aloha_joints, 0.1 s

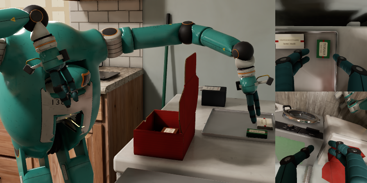R joints 93 71 -54 130 95 -82 -62, 399 -115 205, 24 26 -94, -80 59 -4, 37, tips 0 -28 145, 12 27 146, -12 27 146. L joints 83 85 -78 76 -89 70 -46, 546 528 76, 18 14 -97, 54 -84 -2, 62, tips 0 40 145, 12 -39 147, -12 -39 146. Torso joints 462. Base. Camera 1234 -485 435, -79 57 -23, 59 81 -1
[1.455, 1.478, -1.369, 1.328, -1.554, 1.222, -0.795, 0.49, 0.000, 0.040, 0.145, 0.012, -0.039, 0.147, -0.012, -0.039, 0.146, 1.630, 1.234, -0.946, 2.263, 1.657, -1.424, -1.079, 0.29, 0.000, -0.028, 0.145, 0.012, 0.027, 0.146, -0.012, 0.027, 0.146, 0.462, 0.000, 0.000, 0.000]

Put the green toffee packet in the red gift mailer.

[1.431, 1.393, -1.373, 1.197, -1.532, 1.226, -0.833, 0.50, 0.000, 0.040, 0.145, 0.012, -0.039, 0.147, -0.012, -0.039, 0.146, 1.629, 1.236, -0.945, 2.265, 1.658, -1.423, -1.079, 0.30, 0.000, -0.028, 0.145, 0.012, 0.027, 0.146, -0.012, 0.027, 0.146, 0.462, 0.000, 0.000, 0.000]
